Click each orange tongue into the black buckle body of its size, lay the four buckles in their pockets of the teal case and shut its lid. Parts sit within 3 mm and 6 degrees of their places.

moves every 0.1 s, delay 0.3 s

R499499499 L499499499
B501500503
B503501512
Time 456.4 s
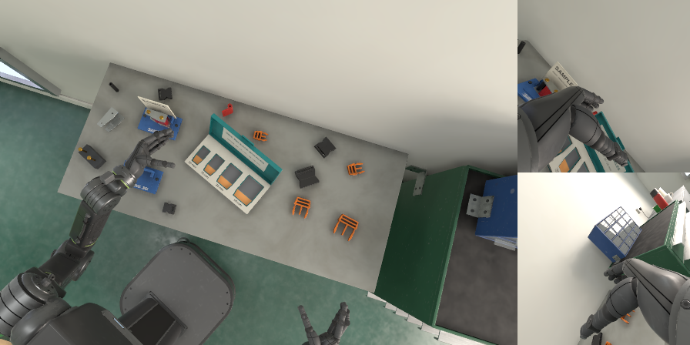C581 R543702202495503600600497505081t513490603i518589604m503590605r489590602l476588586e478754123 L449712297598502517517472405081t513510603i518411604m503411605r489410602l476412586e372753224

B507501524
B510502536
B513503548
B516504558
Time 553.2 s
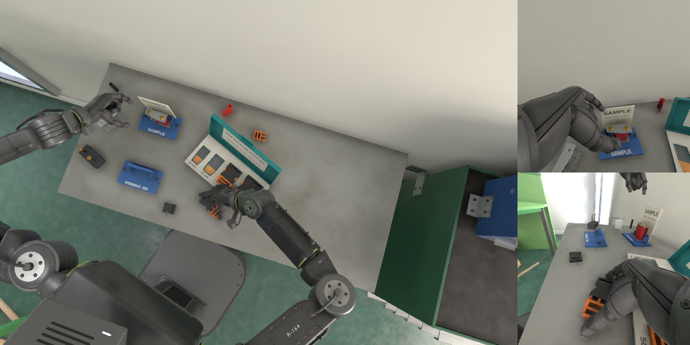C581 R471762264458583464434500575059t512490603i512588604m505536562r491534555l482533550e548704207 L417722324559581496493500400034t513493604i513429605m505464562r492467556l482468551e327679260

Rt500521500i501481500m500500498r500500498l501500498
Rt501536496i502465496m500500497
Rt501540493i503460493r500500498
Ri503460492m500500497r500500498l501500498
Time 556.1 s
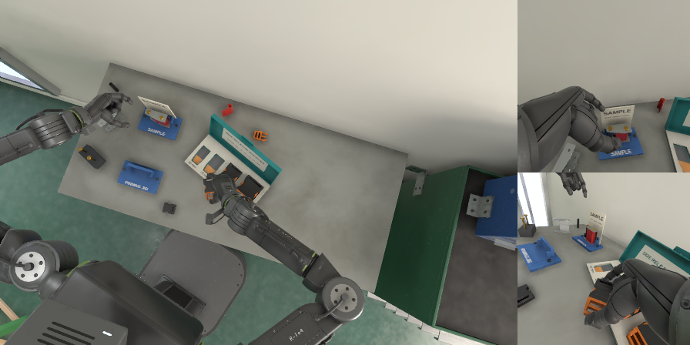C581 R471752277454589498490497599042t513502605i513576606m505538553r492536546l481535543e550697207 L417722324559581496493500400034t513493604i513429605m505464562r492467556l482468551e327680260

R501495523501525496500
R500497522501524496500t500515500e479511522
R500499520500524496500
R499502518500524496500
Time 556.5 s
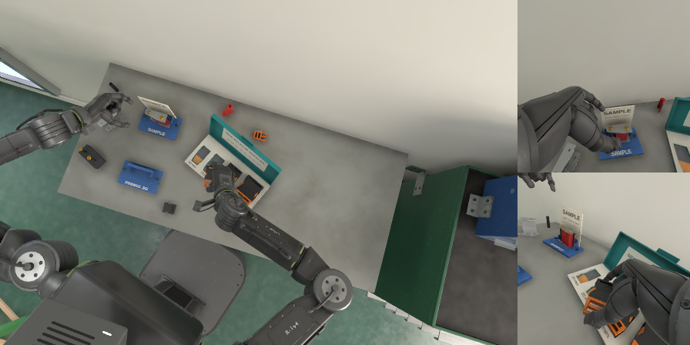C581 R471750284458590509513496599042t514502605i512576606m505538553r492536546l481535543e546704210 L417722324559581496494500400034t513493604i513429605m505464562r492467556l482468551e327680260

R500507514500524496500
R499512509500523496500e475513519
R499516505499520496500e478507518
R499516501499516496500e482502516
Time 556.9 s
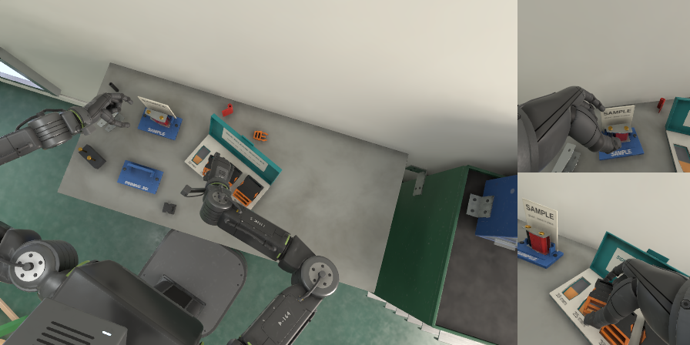C581 R472750293467592521542494590042t514502605i512576606m505538553r492536546l481535543e539708217 L417722324559581496494500400034t513493604i513429605m505464562r492467556l482468551e327679261

R500513500499512497500e487499512
Re493498507
hold
Rt500515500
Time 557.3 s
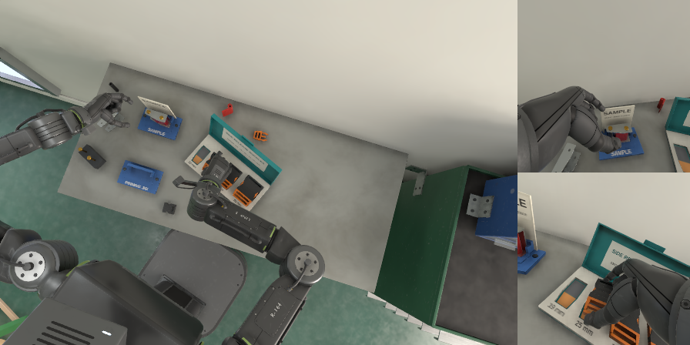C581 R472755295476593527561493579042t514502605i512576606m505538553r492536546l481535543e532711223 L417722324559581496493500400034t513493604i513429605m505464562r492467556l482468551e327680261

hold
hold
hold
hold
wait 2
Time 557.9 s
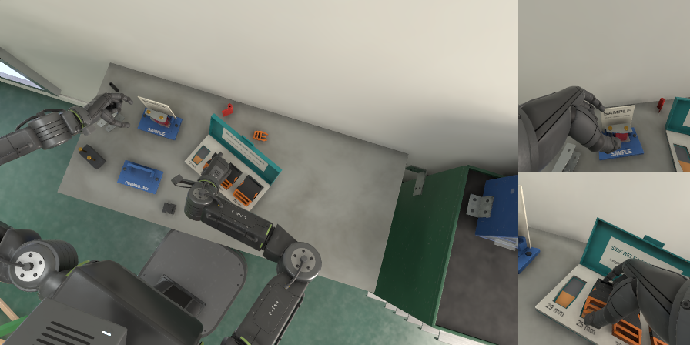C581 R472756295478594527564492577042t513502605i512576606m505538553r492536546l481535543e530710225 L417722324559581496493500400034t513493604i513429605m505464562r492467556l482468551e327679261

Rt499515500
hold
Ri502486500
Rt501515500
Ri501486500
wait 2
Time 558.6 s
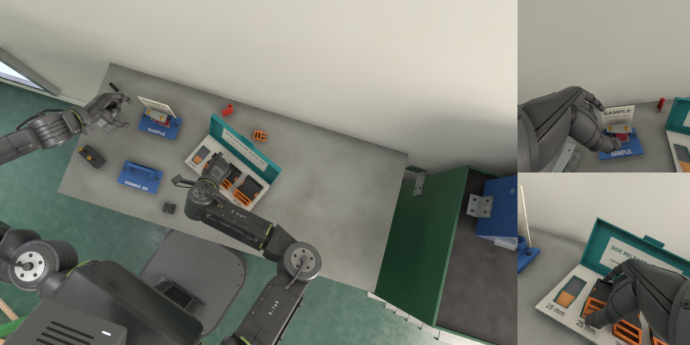C581 R472756295478594527564493577042t512502605i513576606m505538553r492536546l481535543e530710225 L417722324559581496493500400034t513493604i513429605m505464562r492467556l482468551e327679261

hold
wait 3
R500502499502499501500t501511500i500490500
R500504499503498501500t501513500i500488500
R501506499t502514500i501486500
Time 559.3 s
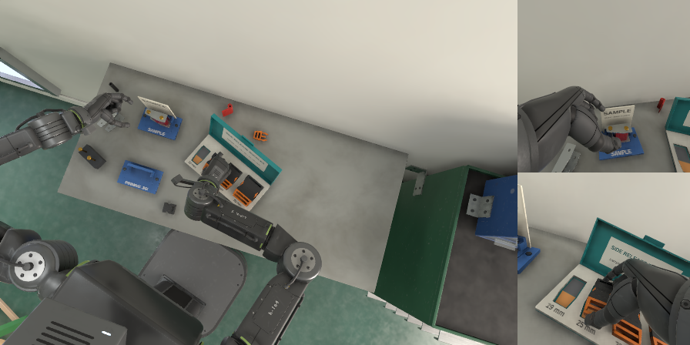C581 R472756295478594527564493577042t513502605i513576606m505538553r492536546l481535543e530710225 L417722324559581496493500400034t513493604i513429605m505464562r492467556l482468551e327679261

R501506499502499500500t501515500i501485500
R501506499
R500504499
hold
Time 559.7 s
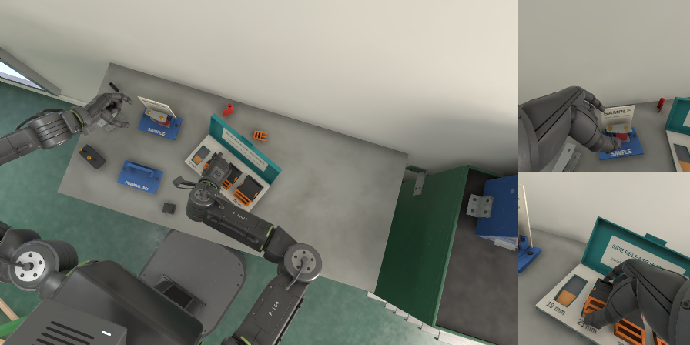C581 R472758296477593529563491578042t514502605i512576606m505538553r492536546l481535543e530711224 L417722324559581496493500400034t513493604i513429605m505464562r492467556l482468551e327679261

hold
R499502498
R498502497
R498502498498500502500t500515500
R499503499495500504500
R500503500495500505500
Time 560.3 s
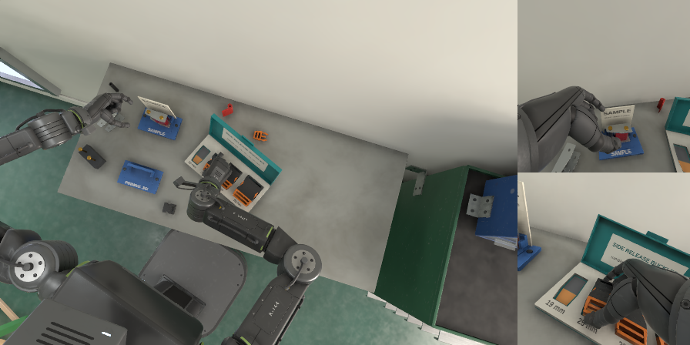C581 R472759296477593529562491578042t514502605i512576606m505538553r492536546l481535543e530712223 L417722324559581496493500400034t513493604i513429605m505464562r492467556l482468551e327679261

R501503500496500504500t499515500
R500502500
R499501500
hold
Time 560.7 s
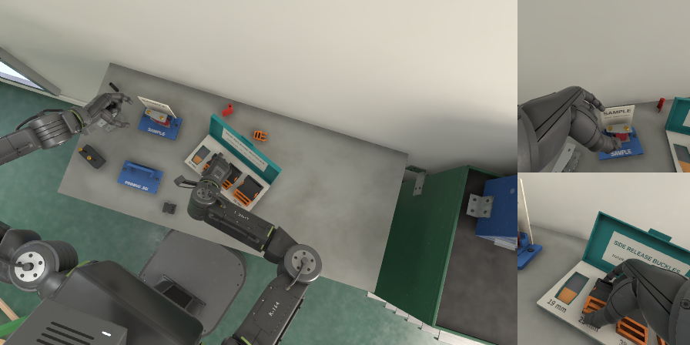C581 R471759295474593526563496578042t514503605i512576606m505538553r492536546l481535543e530712223 L417722324559581496493500400034t513493604i513429605m505464562r492467556l482468551e327679261

R499501500
R500501499502500503500
R501502499505500505500e505503493
R501502498505500505500t501515500
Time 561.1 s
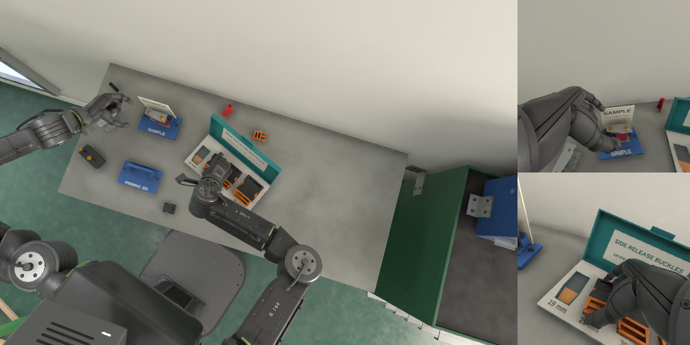C581 R471760296472593524563499578042t513503605i512576606m505538553r492536546l481535543e530712223 L417722324559581496493500400034t513493604i513429605m505464562r492467556l482468551e327679261

hold
hold
hold
hold
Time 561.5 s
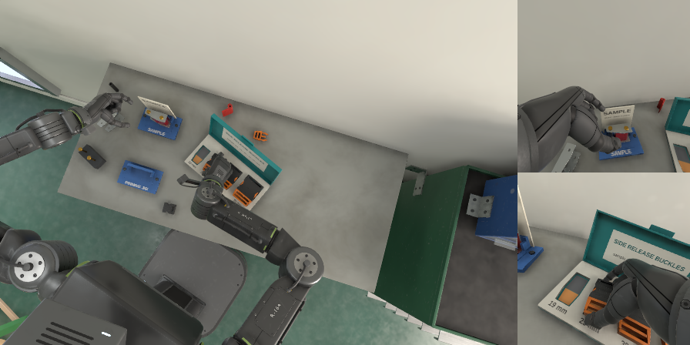C581 R471760296468591527563499578042t513502605i512576606m505538553r492536546l481535543e532712222 L417722324559581496493500400034t513493604i513429605m505464562r492467556l482468551e327679261

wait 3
Rt500515500
Rt500510500i501490500
Rt500502500i500498500
R499500499t500499500i500501500
R499500499t500499500i500501500
Rt500498500i500501500
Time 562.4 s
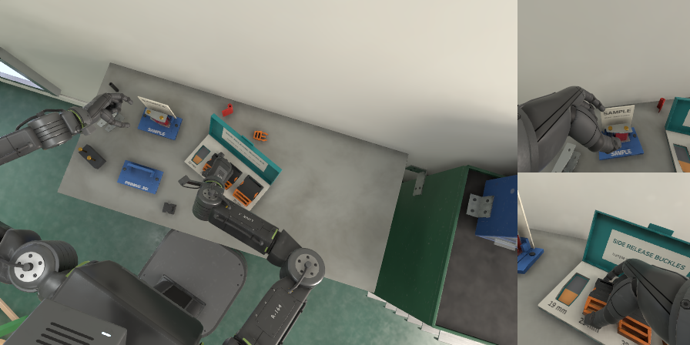C581 R472760296467590528563499578042t513502605i512576606m505538553r492536546l481535543e532713221 L417722324559581496493500400034t513493604i513429605m505464562r492467556l482468551e327679261

Rt500497500i500502500
Rt499494500i500505500m500499502r500499501l500500501
Rt498493500i500505500m500500505r500498505l501498504
Rt498494499m500500505r500499504l500499503
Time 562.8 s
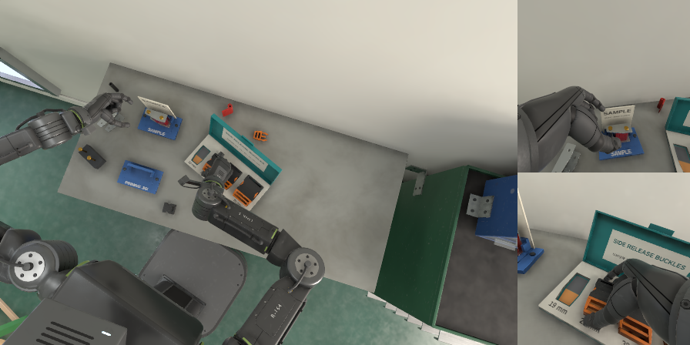C581 R471760296467590528563499578045t514500605i512578605m505538553r492536546l481535543e532713221 L417722324559581496493500400034t513493604i513429605m505464562r492467556l482468551e327679261

Rm500500505r500498504l501498504
Rt500501500m500499506r500499505l501499504
R498493495500499501500t500508501i500494500
R493485490501497501500t500514501i500489500l500500502
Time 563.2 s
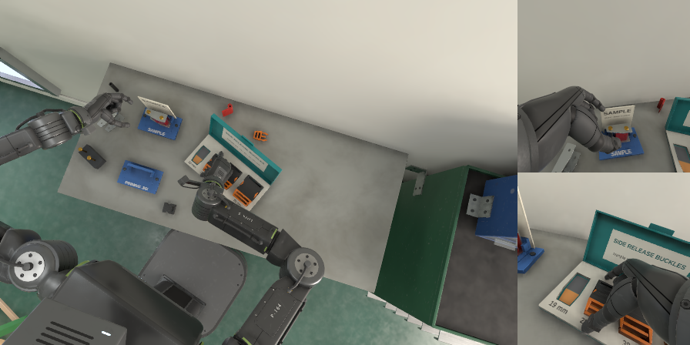C581 R471760296467590528563499578055t512493604i512584605m505538557r492535551l481534546e532713221 L417722324559581496493500400034t513493604i513429605m505464562r492467556l482468551e327679261

R484480480501493502500t500512500i500490500
R474479468502488503500t500501500i500501500e508496495
R466484458502484505500t501505500i501495500m500500498r500500499l500500499e508500493
R461490452503482505500t500502500i500498500m500500499r500500501l501500500e507504491
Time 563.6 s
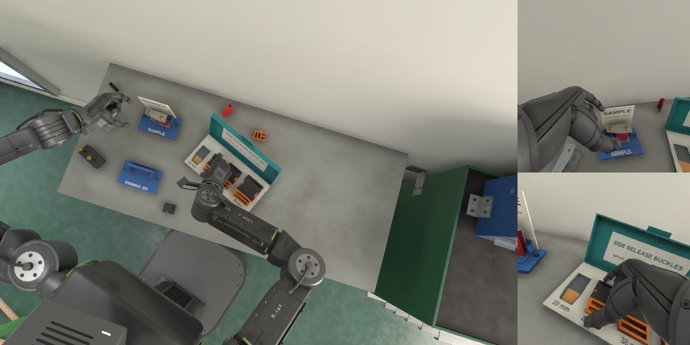C581 R470757294466590528561499579041t512503605i512575606m505537563r492533555l482533550e533712221 L417722324559581496493500400034t513493604i513429605m505464562r492467556l482468551e327679261

R459497450502481506500t500502499i500498499r500500501e503509491
R458501449502480506500t500498500i500502500m500500501l500500501e501511491
R460506452502481506500t500504500i501494500m500499500r500500499l499500500e499514491
R463511455501483506500t500499500i500499500m500500501r499500500e496516491
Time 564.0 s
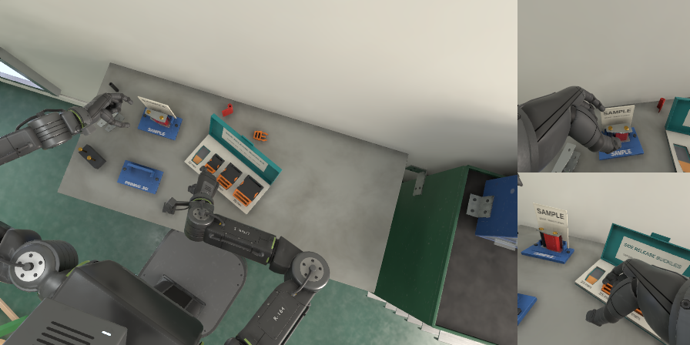C581 R459752281458587524547499588034t513507605i512572606m505537561r492533555l482533550e535712219 L417722324559581496493500400034t513493604i513429605m505464562r492467556l482468551e327679260

R470515464501486505500t500506500i500494500m500500499r500500499l500500499e495516491
R479517474500490504500t500500499i500502500m500500501r500501500l501500500e496514492
R488514485500494502500
R495509492t500498500r500500501
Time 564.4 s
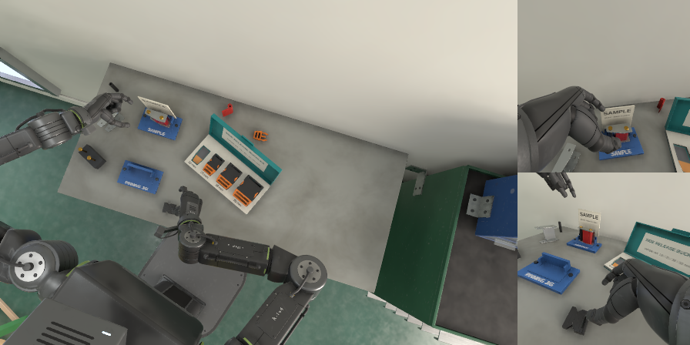C581 R446754266448584516528499596033t513508605i513569606m505536562r492533555l482533550e535716216 L417722324559581496493500400034t513493604i513429605m505464562r492467556l482468551e327679261

hold
hold
hold
R501506499t500501500
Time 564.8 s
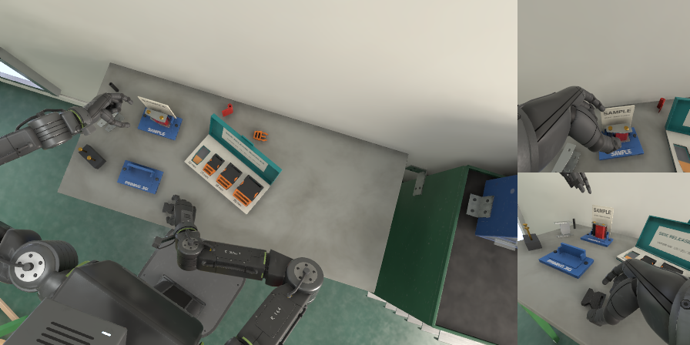C581 R441759261445583512522500598033t513508604i513571606m505536563r492534556l482533550e533720214 L417722324559581496493500400034t513493604i513429605m505464562r492467556l482468551e327679261

R501511499t500507500i500494500
R501511499t500512500i500489500
Rt500512500i500489500
Rt500504500i500494500
Rt500505499i500494499m500500499r500500499
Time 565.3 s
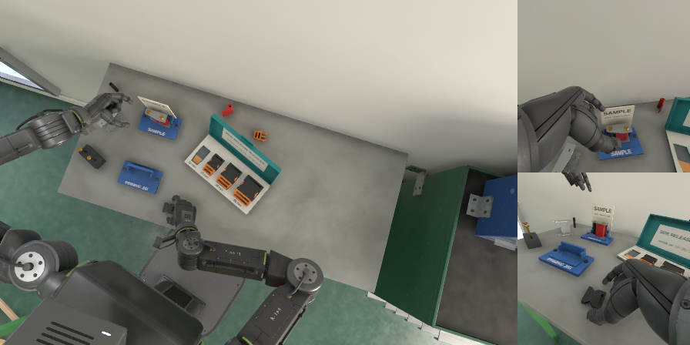C581 R441760261445583512522500598032t513508605i513571606m505536563r492534556l482533550e533721213 L417722324559581496493500400034t513493604i513429605m505464562r492467556l482468551e327679261

Rt500509498i501490498m500500497r500500497l500500498
Rt501513497i502487497
Rt500508498i501492498m500500497
Rt500504499i500496499m500500497r500500498l501500498
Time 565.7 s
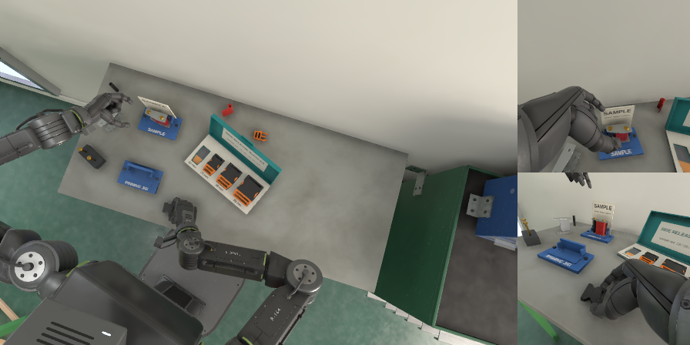C581 R442762261445583512522500598017t513519605i513560606m505536563r492534556l482533550e533722212 L417722324559581496493500400034t513493604i513429605m505464562r492467556l482468551e327679261

Rr500500498
R500498499m500500497r500500498l500500498
R502488500r500501498
R505475502e506484508
